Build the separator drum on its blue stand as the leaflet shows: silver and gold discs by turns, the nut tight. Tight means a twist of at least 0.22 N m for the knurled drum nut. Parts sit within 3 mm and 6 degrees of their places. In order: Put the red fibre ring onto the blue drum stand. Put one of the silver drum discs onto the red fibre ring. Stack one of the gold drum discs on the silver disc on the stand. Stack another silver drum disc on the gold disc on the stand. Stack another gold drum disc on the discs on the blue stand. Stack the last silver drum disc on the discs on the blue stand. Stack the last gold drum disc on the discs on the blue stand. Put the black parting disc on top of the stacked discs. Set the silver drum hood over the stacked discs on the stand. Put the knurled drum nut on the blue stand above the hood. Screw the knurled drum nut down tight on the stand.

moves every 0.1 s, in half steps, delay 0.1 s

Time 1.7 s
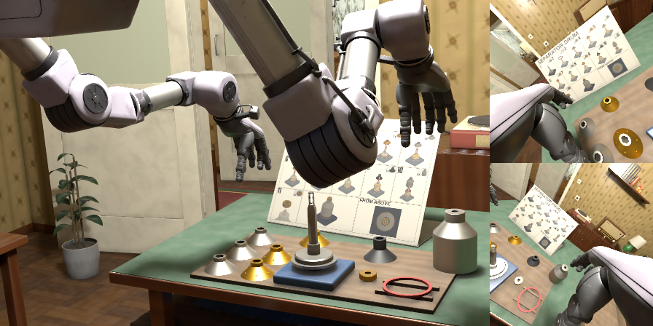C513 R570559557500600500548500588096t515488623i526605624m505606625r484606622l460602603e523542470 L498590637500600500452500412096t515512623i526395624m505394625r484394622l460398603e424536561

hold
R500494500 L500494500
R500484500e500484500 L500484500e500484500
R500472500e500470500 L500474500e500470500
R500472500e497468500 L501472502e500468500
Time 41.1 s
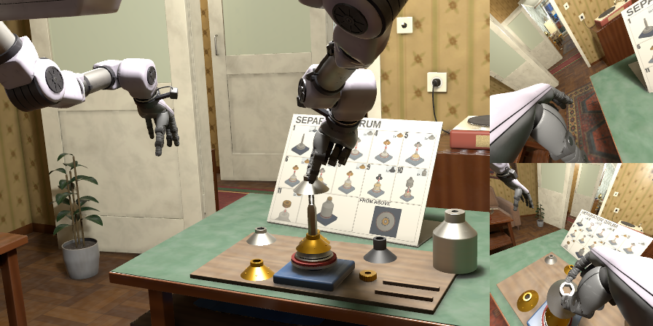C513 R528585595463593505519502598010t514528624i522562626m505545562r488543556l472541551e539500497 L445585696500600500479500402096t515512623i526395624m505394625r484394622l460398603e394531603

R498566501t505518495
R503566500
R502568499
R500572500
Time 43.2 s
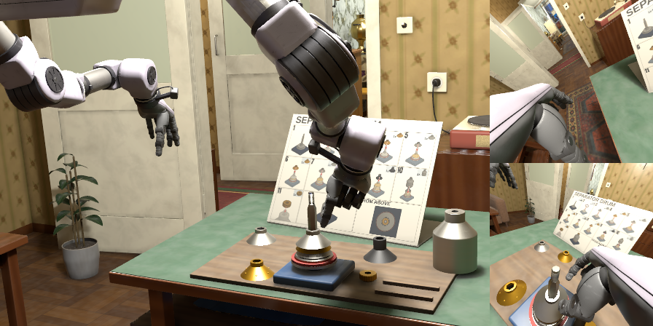C513 R536606597463593508528503596024t515519624i523572626m505544567r488541560l473539554e522524503 L445585696500600500479500402096t515512623i526395624m505394625r484394622l460398603e394531603

R496538610500520497500m500499505r500499505l500499504
R487542611500518497500l500499503
R482544607499518498500m500500502
R485544611499518498500
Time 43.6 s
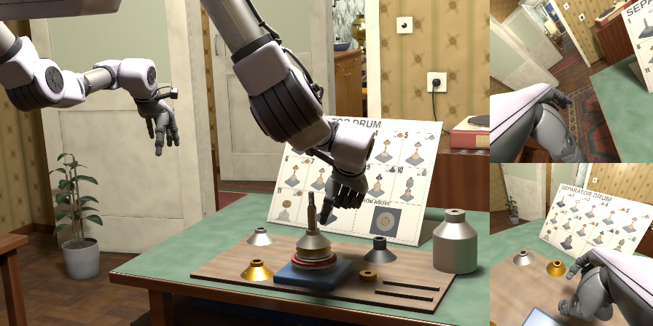C513 R536614622464592514543503590023t515520624i523573626m505543573r489540566l473538559e507541529 L444585696500600500479500402096t515512623i526395624m505394625r484394622l460398603e394531603

R483542609500516497500
R484536596500514497500
R487532579500512497500
R492524546
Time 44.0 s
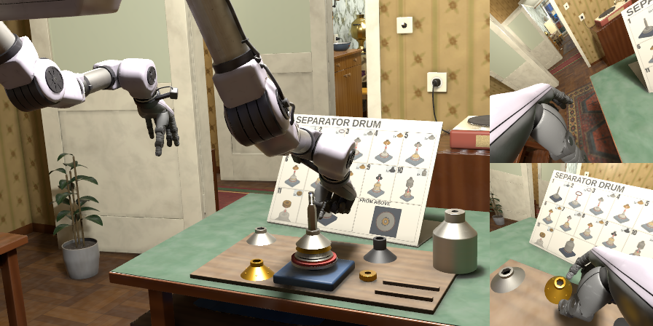C513 R534621641466592517551503586023t515520624i523573626m505544574r489540566l473538559e500543547 L444585696500600500479500402096t515512623i526395624m505394625r484394622l460398603e394531603

R495516516
R500508500500502500500
hold
hold
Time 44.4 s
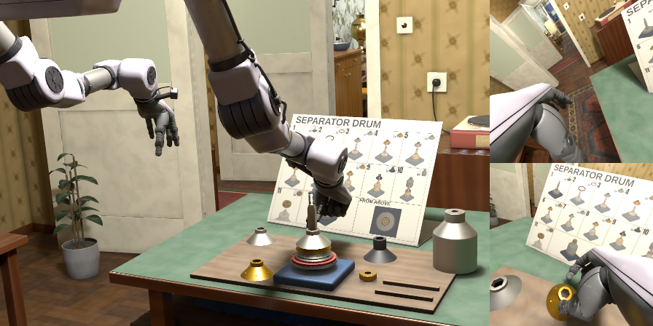C513 R533625646467593518554503584023t515520624i523573626m505544574r489540566l473538559e498543556 L444585696500600500479500402096t515512623i526395624m505394625r484394622l460398603e394531603

hold
R499510498
R497522500
R498526501
